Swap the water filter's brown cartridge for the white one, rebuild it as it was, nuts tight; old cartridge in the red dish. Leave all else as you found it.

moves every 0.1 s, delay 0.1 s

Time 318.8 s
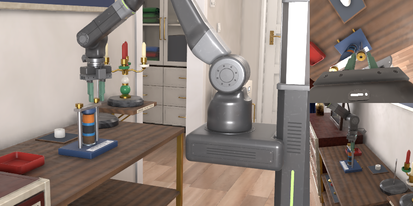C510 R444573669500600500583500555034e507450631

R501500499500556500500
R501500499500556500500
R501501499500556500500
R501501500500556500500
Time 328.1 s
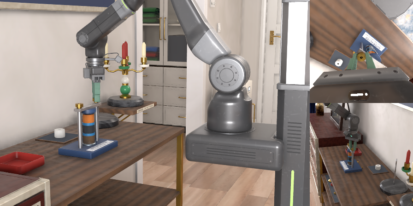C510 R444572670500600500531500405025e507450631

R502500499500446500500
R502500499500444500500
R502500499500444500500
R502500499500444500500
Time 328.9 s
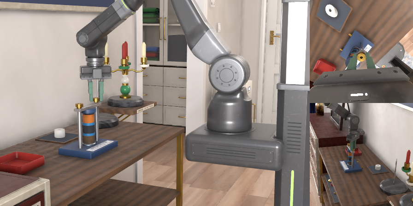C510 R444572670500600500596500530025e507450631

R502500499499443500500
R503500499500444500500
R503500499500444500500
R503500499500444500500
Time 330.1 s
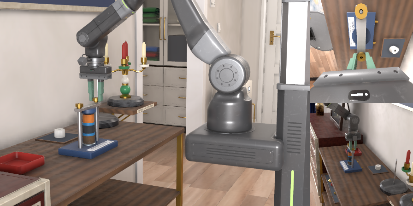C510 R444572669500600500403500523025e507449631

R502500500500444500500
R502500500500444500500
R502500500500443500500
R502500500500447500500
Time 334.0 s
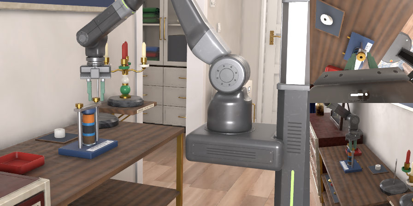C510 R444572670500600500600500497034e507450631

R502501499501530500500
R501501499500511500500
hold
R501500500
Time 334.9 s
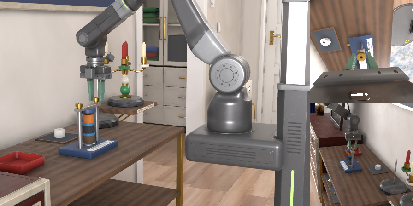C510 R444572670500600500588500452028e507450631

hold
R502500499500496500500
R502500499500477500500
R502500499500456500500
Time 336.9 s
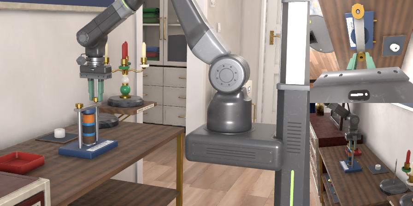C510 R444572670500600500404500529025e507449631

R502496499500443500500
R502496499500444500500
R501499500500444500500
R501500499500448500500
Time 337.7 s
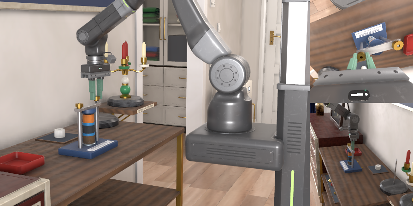C510 R444571669500600500441500419025e508449631

hold
R501492499
R502485500500504500500
R504484504500518500500
R505490509500533500500
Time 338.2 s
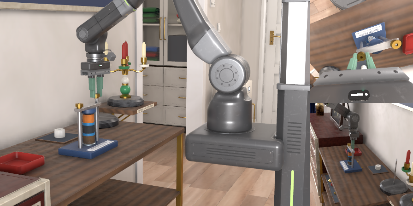C510 R444568670500600500441500419025e509448630

R508500516500541500500
R511511522500543500500
R513522525500542500500
R513529525501542500500
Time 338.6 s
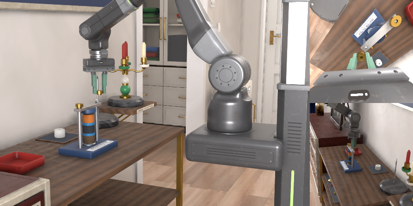C510 R447567676500600500407500464025e510448633

R512533523501542500500
R510535520500542500500
R509537517500542500500
R508539515501542500500
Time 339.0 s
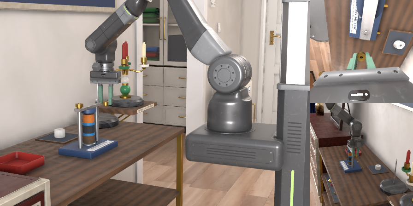C510 R451581686500600500403500526025e505454642

R506540511501542500500
R505540509500543500500
R504540506500543500500
R503540504500541500500
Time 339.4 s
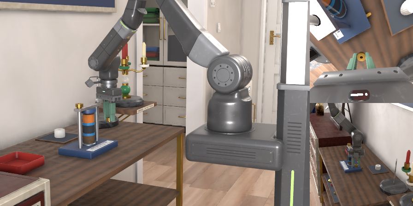C510 R454598692500600500438500578025e497463650

R502534502501537500500
R502527500501531500500
R502519499500518501500
R501512499
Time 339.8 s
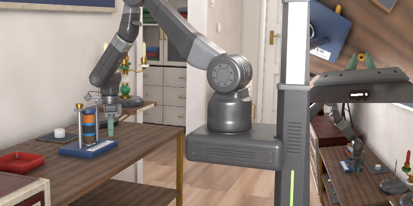C510 R454613693501600500488500599025e490473655

R501506499
R501502499
hold
hold
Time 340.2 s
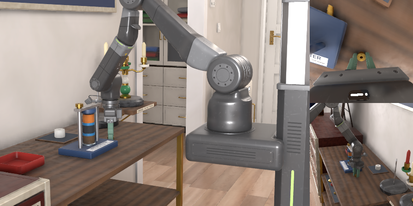C510 R454616693500600500493500600025e488475656

R501501499500500500517
hold
hold
hold
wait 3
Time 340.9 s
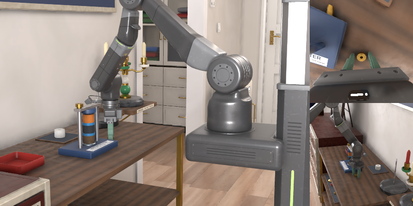C510 R454616693500600500493500600042e488475656

hold
R501486499500501500500
R501471499500505500500
R500456498500519500500
R499449497500534500500
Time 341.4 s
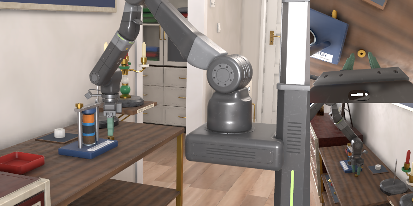C510 R455608693500600500500500600042e491471654

R498444493500540500500
R496445489500541500500
R494447484500542500500
R492449480500542500500
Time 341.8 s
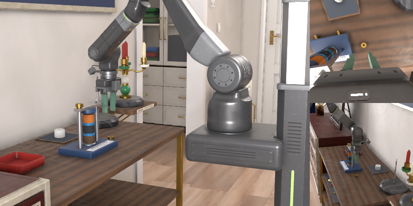C510 R453587691500600500549500587042e502457646

R489452474500542500500
R486457468499541500500
R484464461499541500500
R482471456500542500500
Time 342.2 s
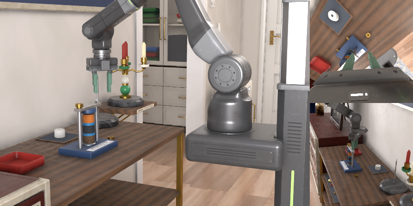C510 R448564678500600500593500536042e512448635

R480481452500542500500
R478490450499542500500
R478501449499542500500
R480511452500541500500
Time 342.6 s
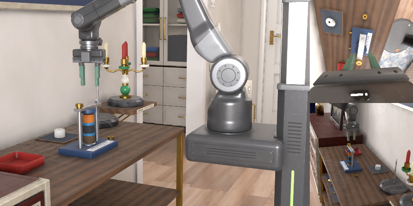C510 R438556657500600500597500474042e514444624

R486519464500539500500
R492522479500534501500
R498519491500520501500
R500512498499507501500
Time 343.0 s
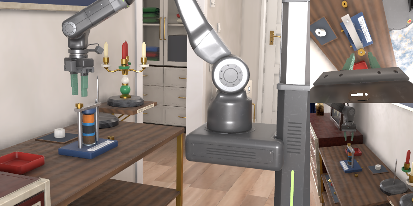C510 R433564644500600501571500429042e508447618

R501505500
R502502500500500500500
R502500500
hold
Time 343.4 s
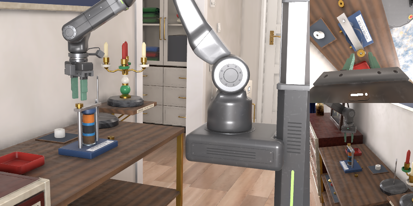C510 R433566644500600500569500428042e506448618

R501500500
hold
R501505499
R501514500
R501518500
R501515500
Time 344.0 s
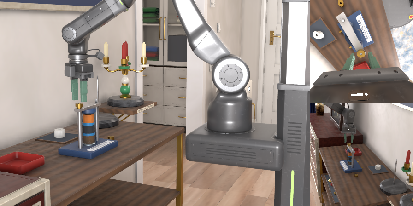C510 R433569644500600500569500428042e505449618

R502509499
R502504499
hold
R501500500
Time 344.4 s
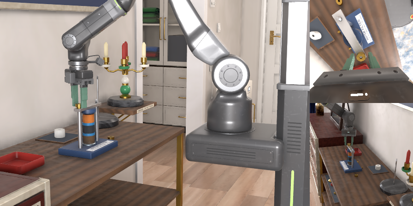C510 R433573644500600500569500428042e502451619

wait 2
R501500500500500500460
R501500500500500500460
R502501500500500500460
hold
R502500499500500500474
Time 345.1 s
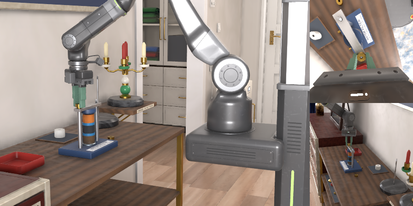C510 R433573644500600500569500428025e502451619

hold
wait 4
R502500499500478500500
R502500499500456500500
R502500499500447500500
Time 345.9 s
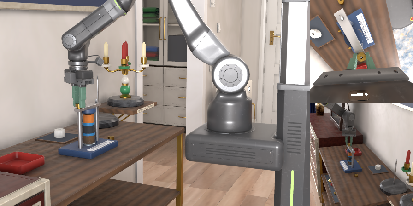C510 R433573644500600500577500436025e502451619

R502500499500446500500
R502500499500446500500
R502500499500446500500
R502500499500446500500
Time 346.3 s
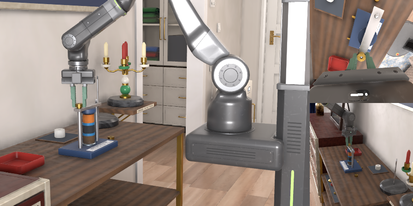C510 R432573644500600500600500500025e502451619

R502500499500446500500
R502500499500445500500
R502500499500445500500
R502500499500446500500
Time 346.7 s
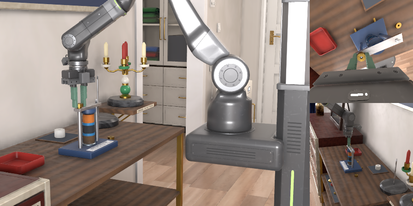C510 R432573644500600500562500578025e502451619

R502500499500446500500
R503500499500446500500
R503500499500446500500
R503500499500446500500
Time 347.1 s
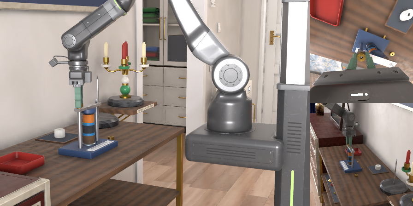C510 R432573644500600500498500600025e502451619

R502500500500446500500
R502500500500446500500
R502500500500446500500
R502500500500446500500
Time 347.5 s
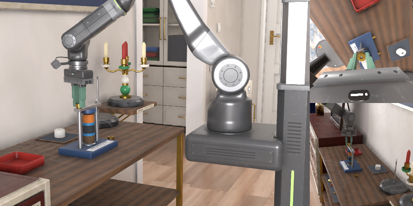C510 R432573644500600500427500569025e502451619

R502500500500446500500
R502500500500446500500
R502500500500446500500
R502500500500447500500
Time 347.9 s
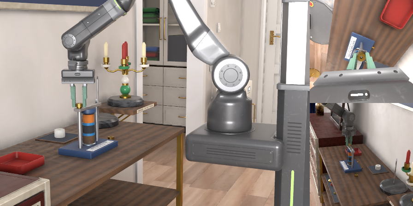C510 R432573644500600500401500485025e502451619

R502500500500447500500
R502500500500446500500
R502500500500450500500
R502500500500469500500
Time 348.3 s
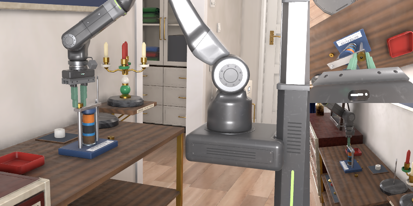C510 R433573644500600500433500425025e502451619

R502500500500488500500
hold
hold
R501500500500501500510
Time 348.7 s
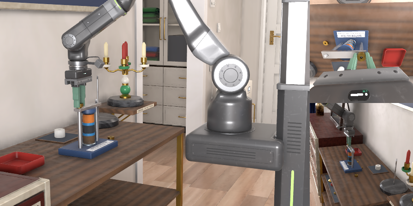C510 R433573644500600500467500406025e502451619

R501500500500501500509
hold
hold
R502500499500504500500
R502500499500523500500
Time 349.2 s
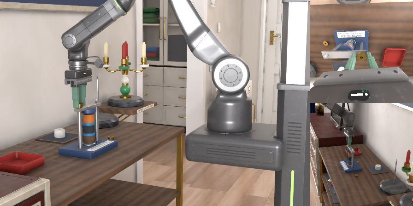C510 R433573644500600500466500406034e502451619

R501500499500544500500
R501501500500554500500
R501501500500556500500
R501500500500556500500
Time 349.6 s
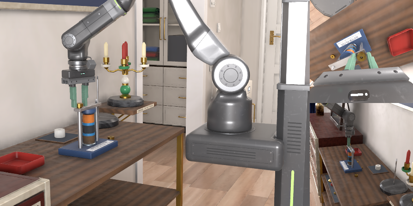C510 R433573644500600500423500437034e502451619

R501500500501556500500
R502500500501556500500
R502500499500556500500
R501500499500556500500
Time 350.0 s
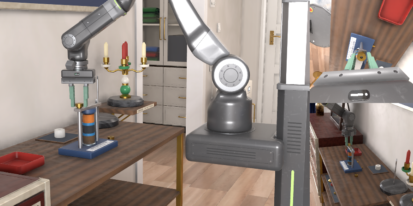C510 R433573644500600500401500515034e502451619

R501500500500557500500
R501501500500556500500
R502500500500556500500
R502500499500556500500
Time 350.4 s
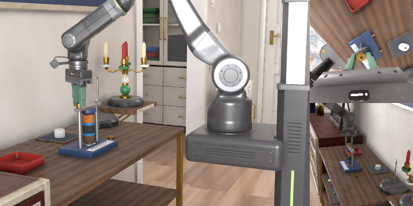C510 R433573644500600500445500583034e502451619

R501500499500556500500
R501501499500556500500
R501501500500556500500
R502500500500556500500
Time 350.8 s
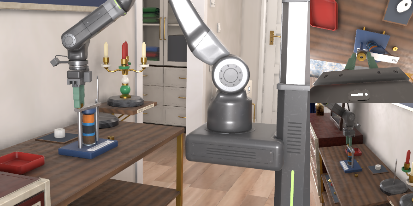C510 R433573644500600500525500597034e502451619

R501500500500556500500
R501500500500556500500
R501500500500557500500
R502500499501557500500
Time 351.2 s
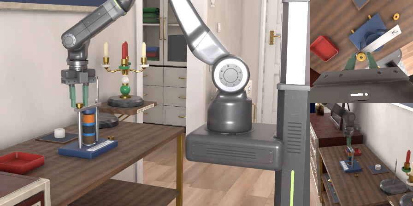C510 R433573644500600499588500547034e502451619

R502500499501556500500
R501500499500556500500
R501500500500556501500
R501501500500556501500
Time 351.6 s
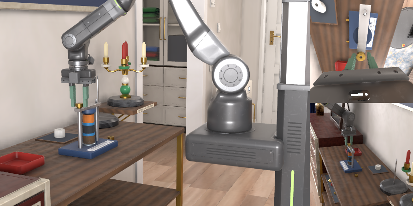C510 R433573644500600500597500476034e502451619

R501501500500552500500
R501500500500533500500
R502500500500512500500
R502500499
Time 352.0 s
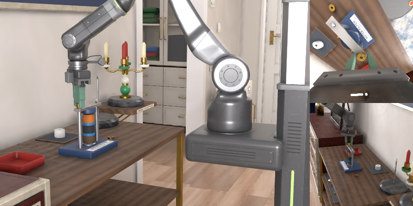C510 R432573644500600500552500415034e502451619

hold
R501500500500500500466
R501500500
hold
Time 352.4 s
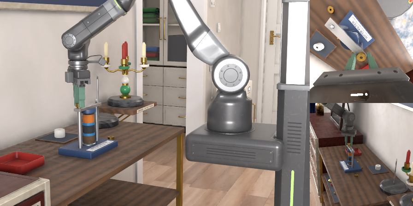C510 R433573644500600500549500413034e502451619

hold
hold
hold
R502501499500496500500
R502500499500477500500
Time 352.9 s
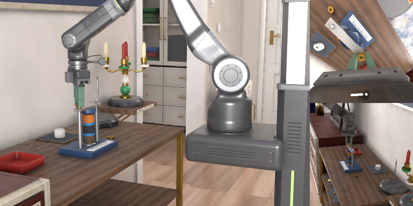C510 R433573644500600500548500413025e502451619

R502500499500456500500
R502500499500445500500
R502500499500443500500
R502500499500443500500
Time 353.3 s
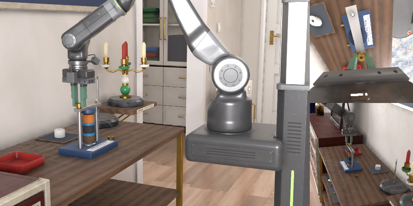C510 R433573644500600500586500450025e502451619

R502500499500444500500
R502500499500444500500
R502500499500443500500
R502500499500443500500
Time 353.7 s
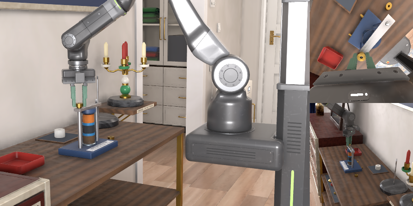C510 R432573644500600500592500540025e502451619

R502500499500443500500
R502500499500443500500
R502500499500443500500
R502500499500443500500
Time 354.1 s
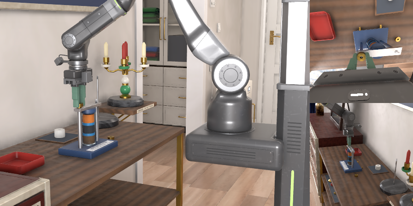C510 R432573644500600500532500595025e502451619

R502500499500443500500
R502500499500443500500
R502500499500443499500
R502500500500444499500
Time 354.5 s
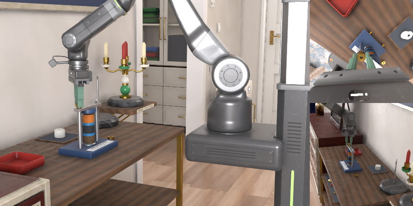C510 R432573644500600500451500587025e502451619

R502500500500444500500
R502500500500444500500
R502500500500444500500
R502500500500444500500
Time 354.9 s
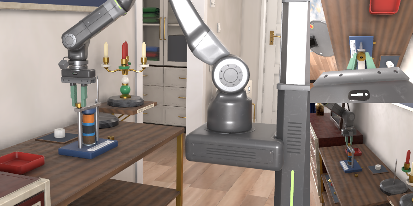C510 R432573644500600500402500522025e502451619

R502500500500443500500
R502500500500443500500
R502500500500444500500
R502500500500444500500
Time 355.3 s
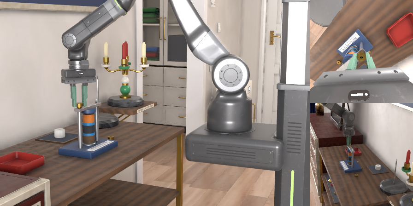C510 R433573644500600500419500442025e503451619

R502500500500448500500
R502500500500467500500
hold
R502500500500498500500
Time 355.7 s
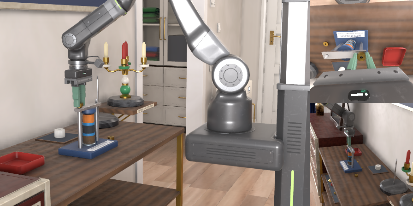C510 R433573644500600500466500406025e503451619

hold
hold
R502500500500501500510
R502500500500501500509
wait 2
